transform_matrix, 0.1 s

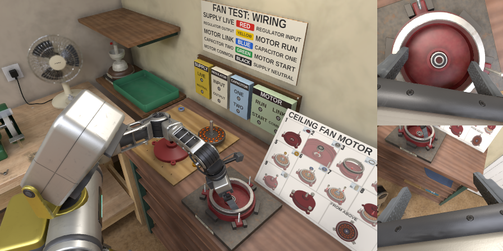R 269 -259 263, 66 46 -59, 74 -52 42, 110. L 505 66 60, 37 -5 -93, -12 -99 0, 105. Base. Camera 267 -515 831, 15 78 -60, 97 -24 -7
right matrix: 0.113 0.744 0.658 0.269 0.717 -0.520 0.465 -0.259 0.688 0.419 -0.592 0.263; gripper: 0.110
left matrix: 0.921 -0.121 0.371 0.505 -0.112 -0.993 -0.047 0.066 0.374 0.002 -0.927 0.060; gripper: 0.105
base: 0.000 0.000 0.000

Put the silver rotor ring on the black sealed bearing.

right matrix: 0.112 0.744 0.659 0.269 0.717 -0.520 0.465 -0.259 0.688 0.420 -0.592 0.263
left matrix: 0.894 -0.266 0.360 0.505 -0.247 -0.964 -0.101 0.067 0.374 0.002 -0.928 0.056; gripper: 0.110
